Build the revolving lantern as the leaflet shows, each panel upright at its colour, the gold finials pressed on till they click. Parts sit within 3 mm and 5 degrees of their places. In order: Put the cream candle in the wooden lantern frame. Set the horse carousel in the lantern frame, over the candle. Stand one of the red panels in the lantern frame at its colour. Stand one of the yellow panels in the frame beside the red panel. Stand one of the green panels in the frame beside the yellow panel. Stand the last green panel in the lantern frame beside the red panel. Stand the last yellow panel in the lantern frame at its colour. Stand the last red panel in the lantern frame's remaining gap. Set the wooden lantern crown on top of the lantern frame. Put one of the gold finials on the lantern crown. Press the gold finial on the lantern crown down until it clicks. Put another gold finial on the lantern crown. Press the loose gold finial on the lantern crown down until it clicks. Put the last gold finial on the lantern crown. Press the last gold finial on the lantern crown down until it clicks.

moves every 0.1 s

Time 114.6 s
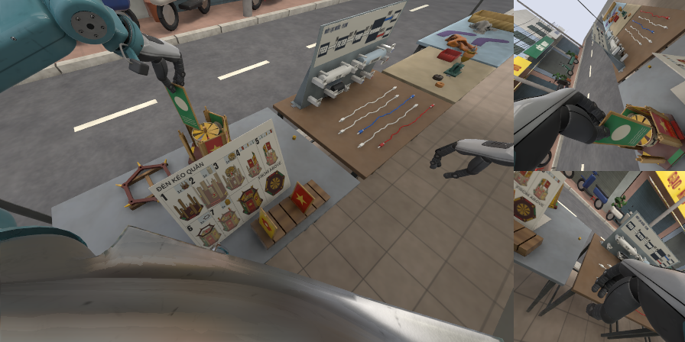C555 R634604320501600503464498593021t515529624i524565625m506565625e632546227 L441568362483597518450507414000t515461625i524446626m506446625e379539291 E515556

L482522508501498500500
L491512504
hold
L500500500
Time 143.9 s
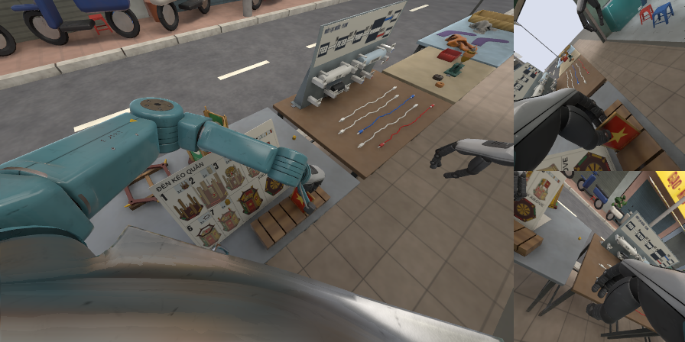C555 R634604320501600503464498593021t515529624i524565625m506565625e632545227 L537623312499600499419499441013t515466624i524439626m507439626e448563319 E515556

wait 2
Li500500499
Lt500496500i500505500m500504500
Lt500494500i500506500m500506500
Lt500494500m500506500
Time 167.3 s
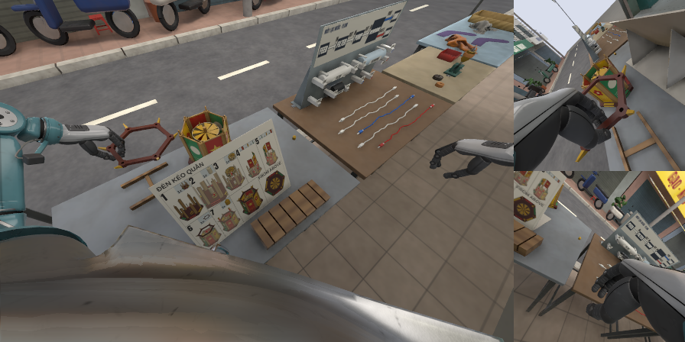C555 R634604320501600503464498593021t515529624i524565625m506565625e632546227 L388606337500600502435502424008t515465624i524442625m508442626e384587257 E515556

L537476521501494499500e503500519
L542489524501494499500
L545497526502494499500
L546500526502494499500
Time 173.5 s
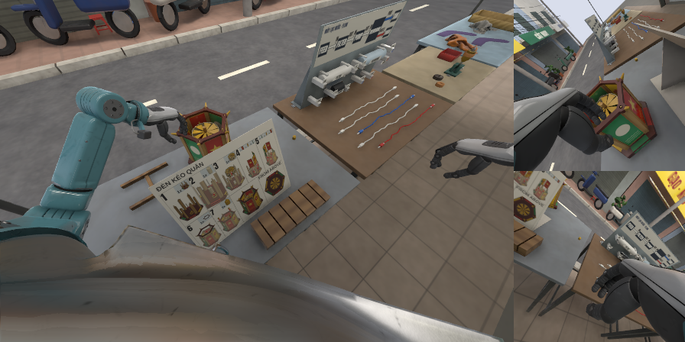C555 R634604320501600503464498593021t515529624i524565625m506565625e632545227 L430606353502600507452507412030t515475624i524431626m507431625e395592273 E515556

L479500454499505500500e486503457
L479501453499505500500e489502456
L478503453498505501500e492501454
L478505453498505501500e497501454
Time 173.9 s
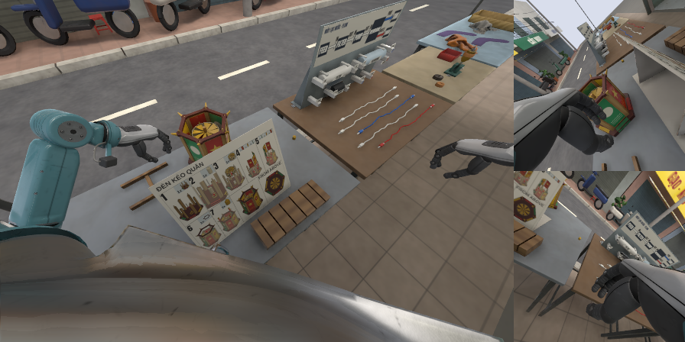C555 R634604320501600503464498593021t515529624i524565625m506565625e632546227 L421607333502600506446506416030t515476624i524430626m507430625e390594253 E515556

L479509454498506500500e502502452
L479514455498506500500
L480520457498505501500
L481525458498505501500
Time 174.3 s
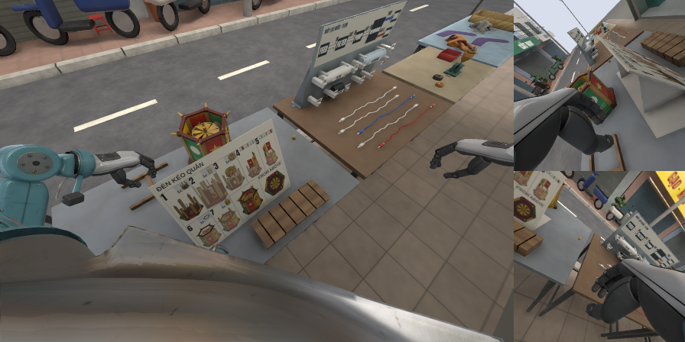C555 R634604320501600503464498593021t515529624i524565625m506565625e632545227 L413614314502600504439504421030t515476624i524430626m507430625e393594232 E515556

L482529460499506501500
L483531463499505501500
L483533464498505500500
L484534465498505500500
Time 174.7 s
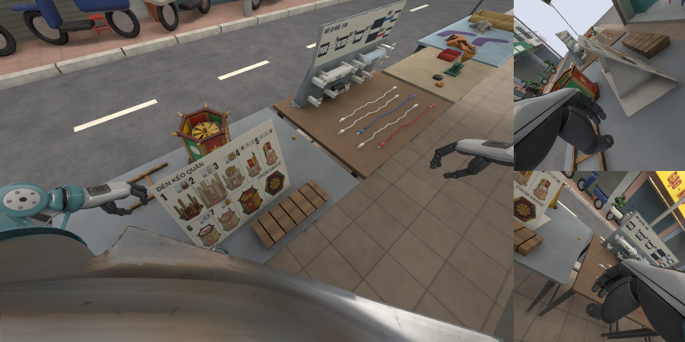C555 R634604320501600503464498593021t515529624i524565625m506565625e632545227 L405627298502600502433503426030t515476624i524430626m507430625e399592215 E515556

L484534465499505501500e517496475
L484533465499505501500
L484533465499505501500
L485532466499505501500
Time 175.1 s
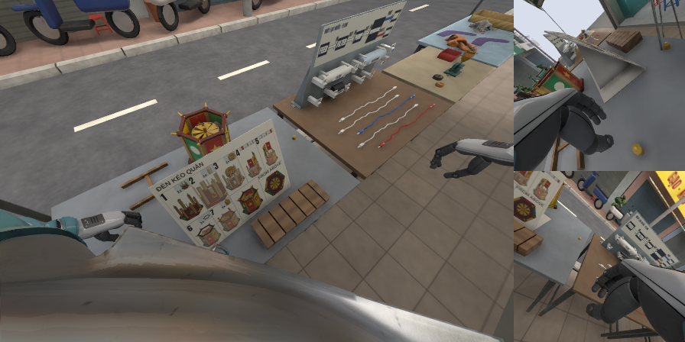C555 R634604320501600503464498593021t515529624i524565625m506565625e632545227 L398642283501600501428501431030t515476624i524430626m507430625e406589205 E515556

L488526473499504501500
L491518481499503500500
L495509490
hold
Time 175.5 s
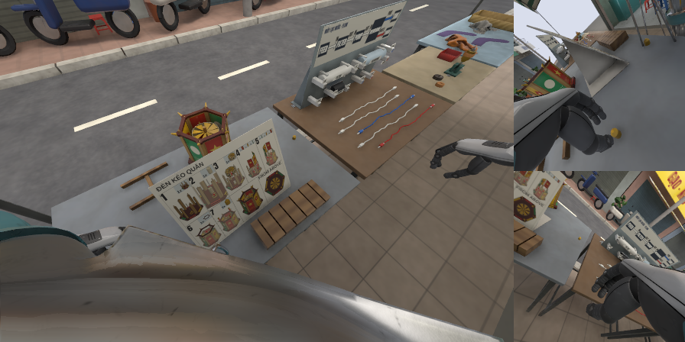C555 R634604320501600503464498593021t515529624i524565625m506565625e632545227 L395648276501600500425501434030t515476624i524430626m507430625e408588202 E515556

hold
L500500500
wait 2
L501507500500500501500
L502515501
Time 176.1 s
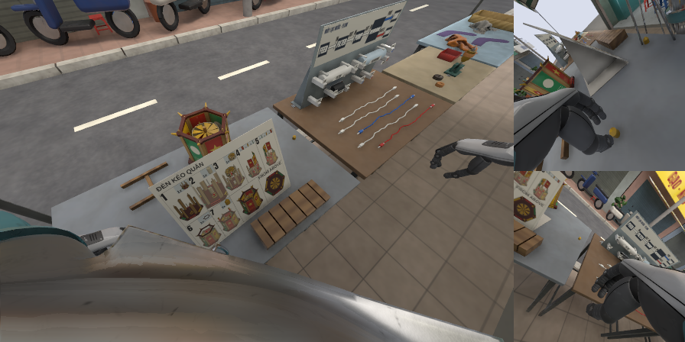C555 R634604320501600503464498593021t515529624i524565625m506565625e632545227 L395650276500600500425500434030t515476624i524430626m507430625e408588202 E515556

L501518501
L501518501
L500517500
L500515499
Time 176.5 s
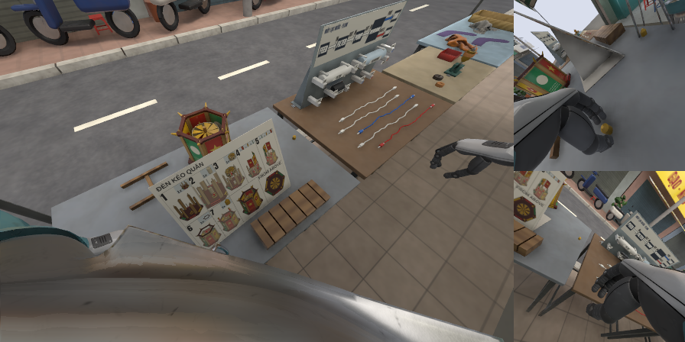C555 R634604320501600503464498593021t515529624i524565625m506565625e632545227 L395658276500600500425500434030t515476624i524430626m507430625e409591204 E515556

L500509500
hold
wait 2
Lt500496500i500506500m500505500
hold
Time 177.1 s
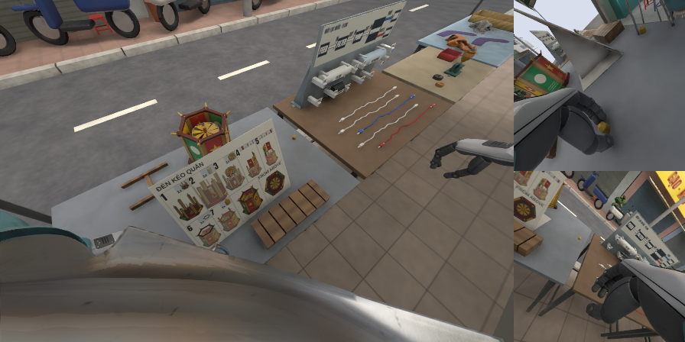C555 R634604320501600503464498593021t515529624i524565625m506565625e632545227 L395659276500600500425500434029t515475624i524431626m507431625e409592204 E515556

Li500506500m500505500
Lt500496501i500507500m500505500
Li500506500m500505500
Lt500496500i500507499m500505500
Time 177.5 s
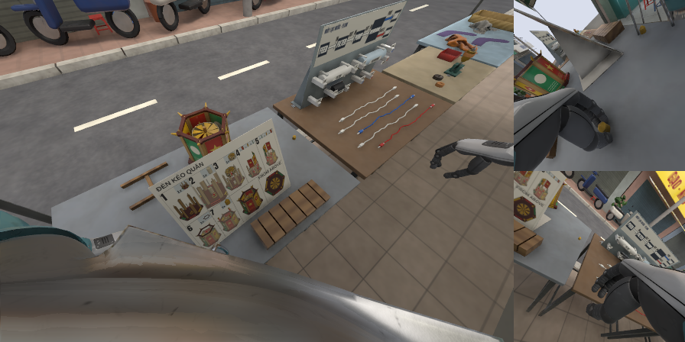C555 R634604320501600503464498593021t515529624i524565625m506565625e632545227 L395659276500600500425500434017t515471625i524440626m507438625e409591204 E515556

Lt500494500i500507500m500505500
Lt500493500i500506500m500505500
Lt500499500i500500499m500503500
Lt501494498i499503498m500502499
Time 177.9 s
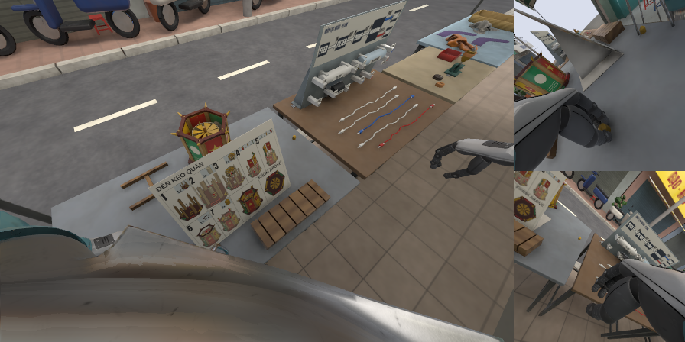C555 R634604320501600503464498593021t515529624i524565625m506565625e632545227 L395659276500600500425500434011t515469626i524444626m507441626e409591204 E515556

Lt501490496i499504497m499503497
Lt502487496i499506498m499505497
Lt501488496
Lt501489497m500506498
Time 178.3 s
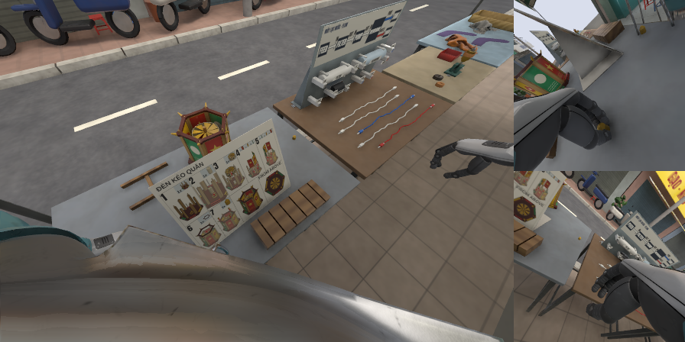C555 R634604320501600503464498593021t515529624i524565625m506565625e632545227 L395659276500600500425500434009t515467624i524445625m506441625e409591204 E515556

hold
hold
L500493500
L500485500
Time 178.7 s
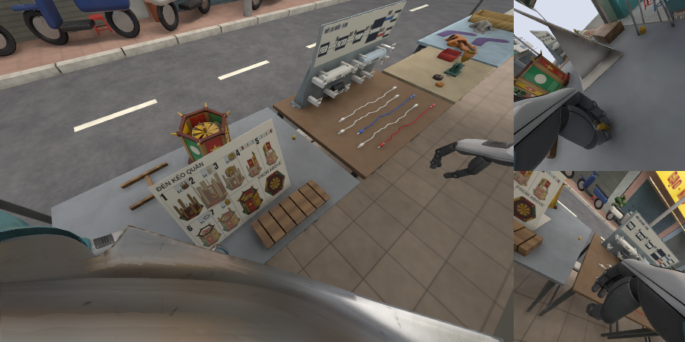C555 R634604320501600503464498593021t515529624i524565625m506565625e632545227 L395658276500600500425500434009t515467624i524445625m506441626e409591204 E515556

L500479500
L500477500
L500479500e500495495
L500484500
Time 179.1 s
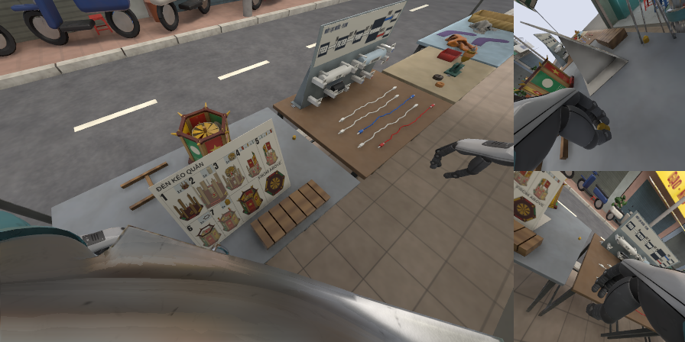C555 R634604320501600503464498593021t515529624i524565625m506565625e632545227 L395649276500600500425500434009t515467624i524445625m506441626e408588202 E515556

L500492500
hold
L500500500
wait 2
L503490509500497500500
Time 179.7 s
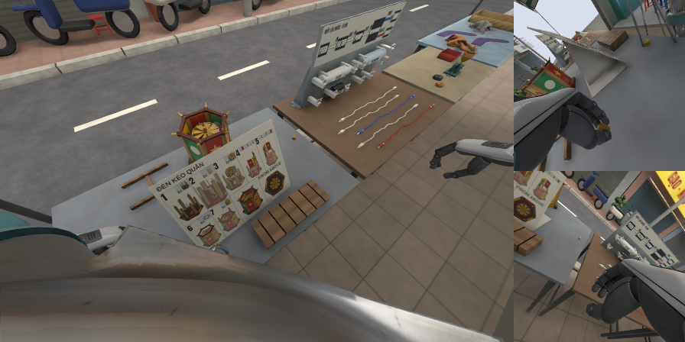C555 R634604320501600503464498593021t515529624i524565625m506565625e632546227 L395647276500600500425500434009t515467624i524445625m506441626e408588201 E515556

L506479518500493500500
L509469527500489501500
L511464533500487500500
L512461536501486500500
